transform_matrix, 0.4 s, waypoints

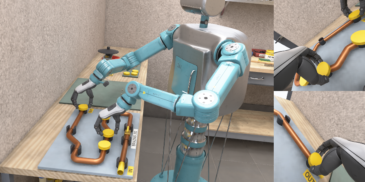R 616 -135 55, 1 0 -100, 98 -19 1, 44, tips 16 14 124, 25 73 126, 6 73 125. L 567 136 54, 0 -1 -100, -98 20 0, 45, tips 14 -12 125, 24 -72 126, 6 -71 126. Base. Camera 865 1060 634, -38 -85 -37, -92 38 8
right matrix: 0.193 0.981 0.014 0.616 0.981 -0.193 0.004 -0.135 0.006 0.013 -1.000 0.055; gripper: 0.044; thumb: 0.016 0.014 0.124; index: 0.025 0.073 0.126; middle: 0.006 0.073 0.125
left matrix: -0.196 -0.981 -0.004 0.567 -0.981 0.196 -0.006 0.136 0.007 0.002 -1.000 0.054; gripper: 0.045; thumb: 0.014 -0.012 0.125; index: 0.024 -0.072 0.126; middle: 0.006 -0.071 0.126
base: 0.000 0.000 0.000

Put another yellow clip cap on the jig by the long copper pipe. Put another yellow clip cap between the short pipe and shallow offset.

right matrix: 0.193 0.981 0.013 0.619 0.981 -0.193 0.003 -0.136 0.006 0.013 -1.000 0.069; gripper: 0.062; thumb: 0.016 0.007 0.124; index: 0.024 0.086 0.126; middle: 0.006 0.086 0.125
left matrix: -0.196 -0.981 -0.004 0.569 -0.981 0.196 -0.006 0.135 0.007 0.003 -1.000 0.069; gripper: 0.063; thumb: 0.015 -0.005 0.124; index: 0.024 -0.085 0.125; middle: 0.006 -0.087 0.125
